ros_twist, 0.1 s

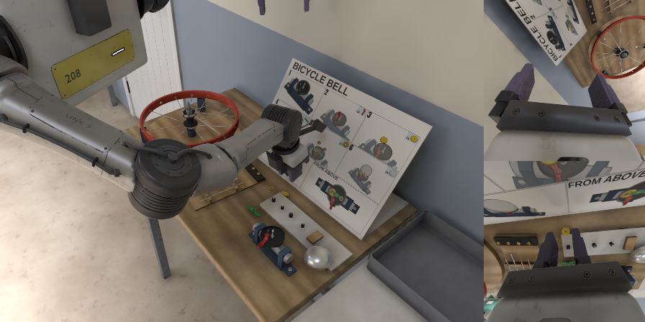R 455 194 904, 10 24 -97, 94 -35 1, 27. L 334 378 1239, 15 -7 -99, -92 -37 -12, 94. Base. Camera 695 -476 1539, -38 66 -65, 87 49 -1

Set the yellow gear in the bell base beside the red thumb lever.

right_twist: {linear: {x: 0.001, y: 0.013, z: -0.113}, angular: {x: 0.00, y: 0.00, z: 0.00}}
right_gripper: {position: 0.027}
left_twist: {linear: {x: 0.000, y: 0.000, z: 0.000}, angular: {x: 0.00, y: 0.00, z: 0.00}}
left_gripper: {position: 0.094}
cmd_vel: {linear: {x: 0.000, y: 0.000}, angular: {z: 0.00}}
